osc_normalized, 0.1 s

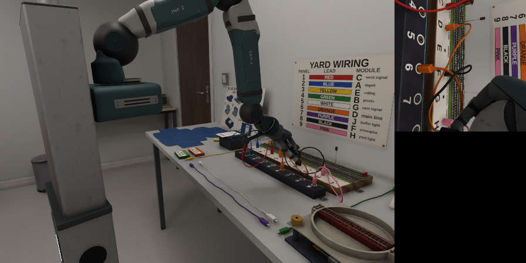R 566 -225 107, 19 -60 -78, 95 31 0, 1, tips 15 36 124, 16 58 125, 7 45 64. Base. Camera -174 -684 417, 56 79 -24, 81 -59 -4

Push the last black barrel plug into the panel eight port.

[0.010, -0.006, -0.066, 0.000, 0.000, 0.000, 1.00, 0.000, 0.000, 0.000, 0.000, 0.000, 0.000, 0.000, 0.000, 0.000, 0.000, 0.000, 0.000]
